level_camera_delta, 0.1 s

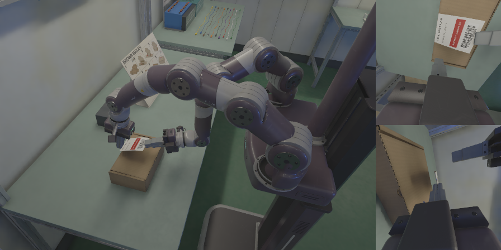R -117 751 691, -98 22 -2, -22 -97 4, 0. L -215 705 641, -11 99 6, 96 12 -25, 0. Base. Camera 1679, 4 68 74, 100 -6 0

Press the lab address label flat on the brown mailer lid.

R511529504498498492501 L518553553513499495500 B500500500
